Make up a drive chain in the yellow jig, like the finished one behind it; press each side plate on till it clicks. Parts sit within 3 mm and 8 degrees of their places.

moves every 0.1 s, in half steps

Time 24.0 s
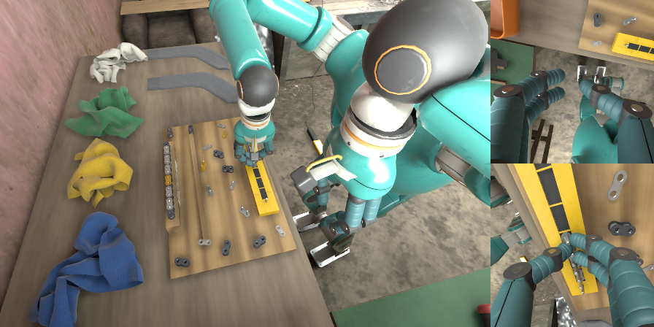C552 R504627352497600509400498496000t500492645i512505647m488507647e490551418 L530582294500600500463500593016t500517645i512484647m488484647e587549252

R502502506483500513500t500501500i500499500m500499500
R502502506486500511500t500499500i500501500m500501500
R502502502t500498500i500502500m500502500
Rt500497500i500504500m500504500
R500502500500500500500t500496500i500505500m500505500
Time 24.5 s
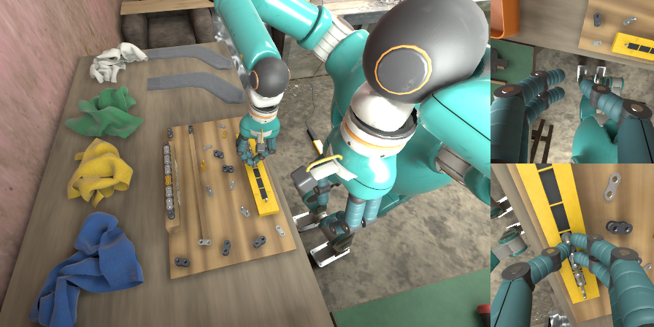C552 R505627352490599499401490497001t500490645i512507647m488509647e490550422 L530582294500600500463500593016t500517645i512484647m488484647e587549252

Rt500493500i500508500m500506500
hold
Rt500497500
R500496500
R500482500
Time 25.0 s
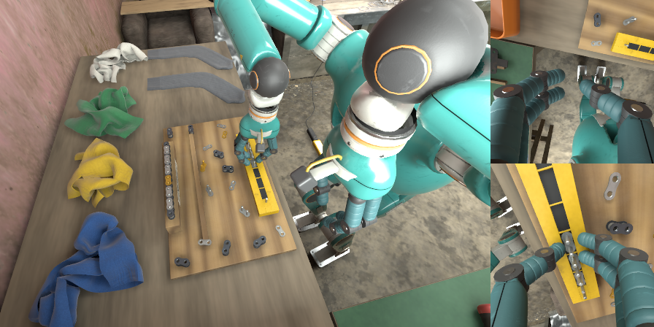C552 R505627352490599499401490497013t500484645i512514647m488515647e490550423 L530582294500600500463500593016t500517645i512484647m488484647e587549252

R496470500
R482470501500498502500e507486512
R460480500500494502500i500501500e503494514
R426490499500490504500e495508516
R400498498500488508500e489518517
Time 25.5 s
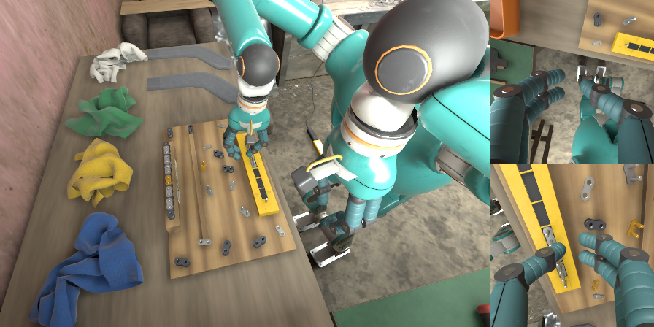C552 R496621352488599498401488492014t500484646i512515647m488515647e491548426 L530582294500600500463500593016t500517645i512484647m488484647e587549252

R390504497498488510500e489520515
R394512497498488510500
R420518497500490508500
R450524498500494504500
R478518499
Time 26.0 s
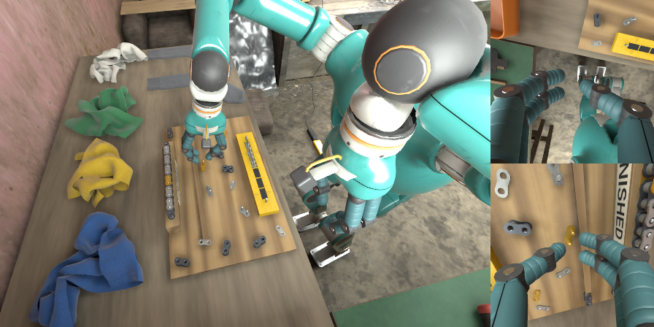C552 R473624352482598497403482484014t500484646i512515647m488515647e487555427 L530582294500600500463500593016t500517645i512484647m488484647e587549252

hold
hold
hold
hold
R500510500
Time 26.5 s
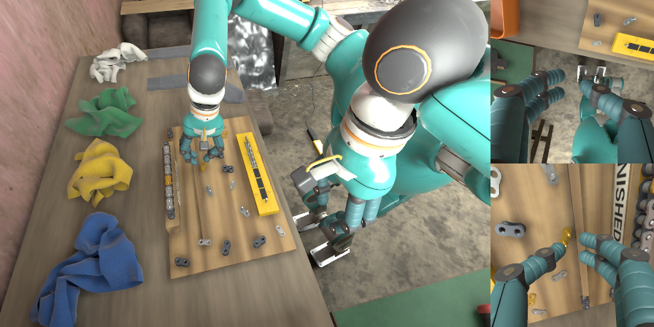C552 R471626352481598496403481483014t500484646i512515647m488515647e487555427 L530582294500600500463500593016t500517645i512484647m488484647e587549252

R500520500
R500524500
R500520500
R500512500
R500506500
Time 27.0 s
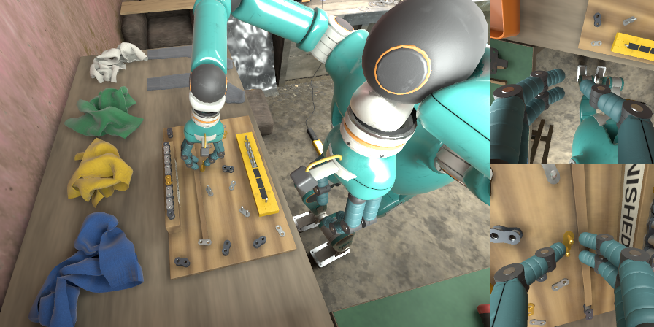C552 R471630352482598496403481483014t500484646i512515647m488515647e486557427 L530582294500600500463500593016t500517645i512484647m488484647e587549252

hold
hold
Rt500504500i500495500m500495500
Rt500505500i500494500
Rt500505500m500495500
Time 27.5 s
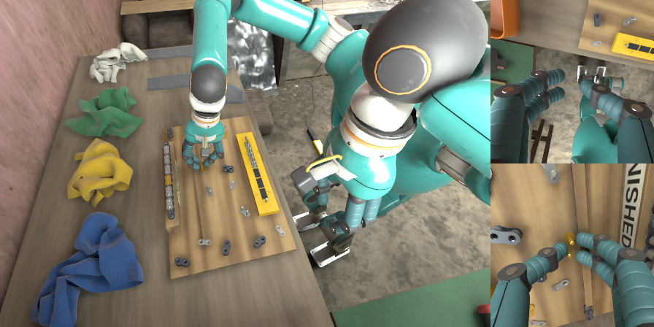C552 R471631352482598496403481483007t500487646i512512647m488511647e486558427 L530582294500600500463500593016t500517645i512484647m488484647e587549252

Rt500505500i500494500m500494500
Rt500505500i500494500m500494500
Rt500505500i500494500m500494500
Rt500502499i500498499m500498499
Rt500505497i500496497m500496497
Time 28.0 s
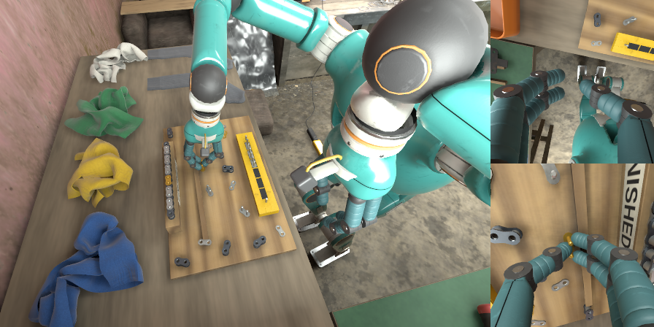C552 R471630352482598496403481483000t500491646i512507647m488507647e486558427 L530582294500600500463500593016t500517645i512484647m488484647e587549252

Rt500506497i500495497m500495497
Rt500506497i500496498m500496498
Rt500506497i500495498m500495498
hold
hold
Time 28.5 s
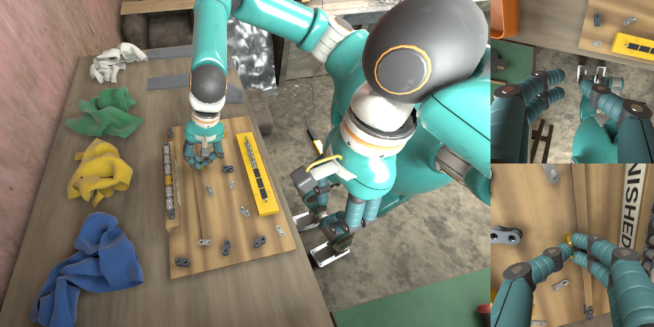C552 R471631352482598496403481483000t500492645i512506646m488506646e486558427 L530582294500600500463500593016t500517645i512484647m488484647e587549252

R516480497502498498500
R538462492504498494500
R571456483507496488500e515470473
R599460476511494483500e518466461
R613476473513492481500
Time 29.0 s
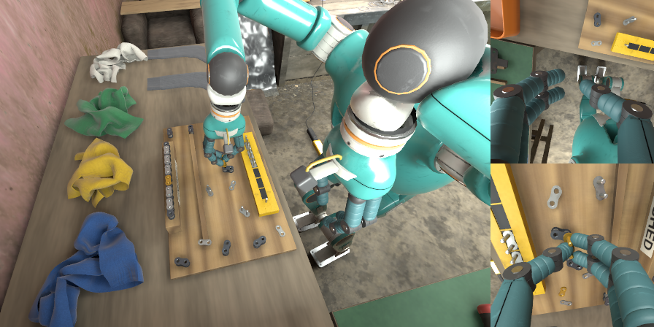C552 R486622349490599501403490479000t500492645i512506646m488506646e489552422 L530582294500600500463500593016t500517645i512484647m488484647e587549252

R611492475513492479500
R589504480511494483500
R559510485508496490500
R530520493504498494500
R510526498
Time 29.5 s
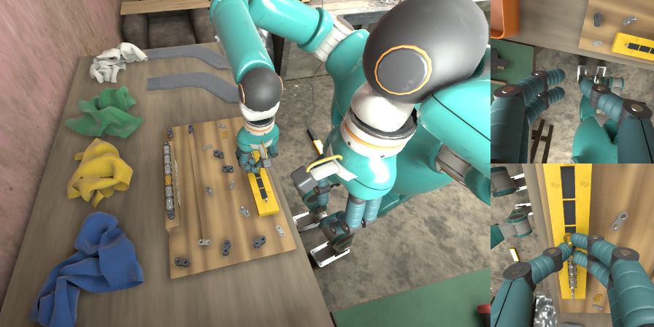C552 R506624344502600510403504474000t500492645i512506646m488506646e491552411 L530582294500600500463500593016t500517645i512484647m488484647e587549252

R500518500
hold
hold
R498504500502498498500
R498508500502496498500e502500494
R498508498
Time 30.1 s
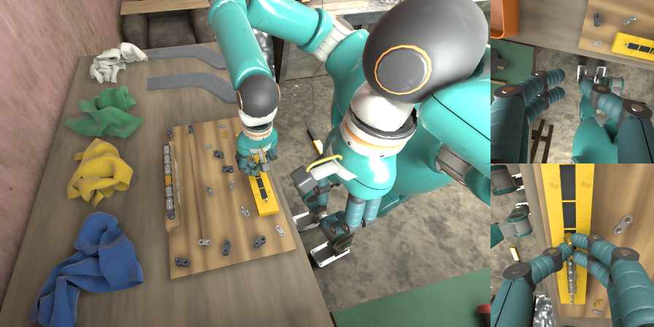C552 R506626344503599510404505473000t500492645i512506646m488506646e490554410 L530582294500600500463500593016t500517645i512484647m488484647e587549252

hold
R498500498
R496500498
R500500498498500506500
R502500498496500510500
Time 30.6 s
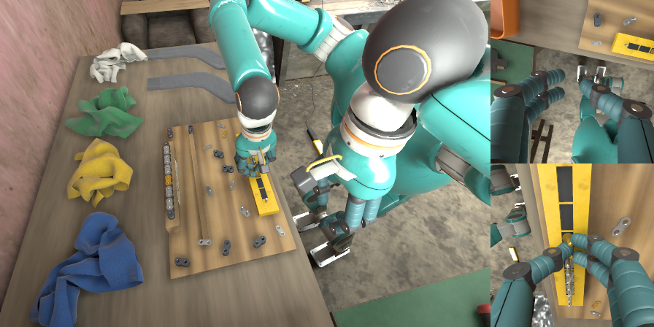C552 R506627344501600510404504473000t500492645i512506646m488506646e491553410 L530582294500600500463500593016t500517645i512484647m488484647e587549252

R504502500491500512500
R504502504483500513500t500504499i500497499m500496499
R502502506483500513500t500501500i500499500m500499500
R502502506486500511500t500499500i500501500m500501500
R502502504492500506500t500498500i500502500m500503500
